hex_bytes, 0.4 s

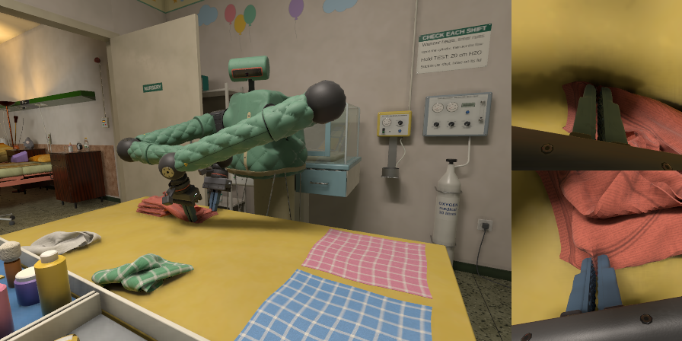R -176 306 995, -17 94 -30, -87 0 49, 5. L -232 306 885, 17 94 30, -87 0 50, 4. Base. Camera 1143, 0 16 99, 100 2 0

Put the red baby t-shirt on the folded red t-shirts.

8897F66977EF7E081BF0E7847F767C7FE81E81DF1C800800800
